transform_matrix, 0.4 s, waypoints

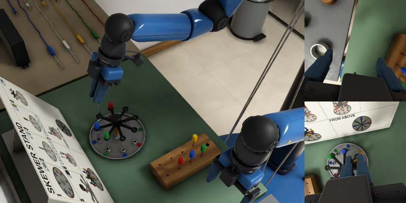R 676 -264 169, 37 -3 -93, -8 -100 0, 12. L 563 161 131, 17 0 -99, 0 -100 0, 94. Base. Camera 970 361 954, -40 -50 -77, -80 59 3
right matrix: 0.926 -0.084 0.369 0.676 -0.077 -0.997 -0.031 -0.264 0.370 0.000 -0.929 0.169; gripper: 0.012
left matrix: 0.985 0.000 0.170 0.563 0.000 -1.000 0.002 0.161 0.170 -0.002 -0.985 0.131; gripper: 0.094
base: 0.000 0.000 0.000

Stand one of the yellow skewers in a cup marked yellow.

right matrix: 0.926 -0.084 0.369 0.678 -0.078 -0.997 -0.031 -0.265 0.370 0.000 -0.929 0.148; gripper: 0.000
left matrix: 0.985 0.000 0.171 0.563 0.000 -1.000 0.001 0.160 0.171 -0.001 -0.985 0.131
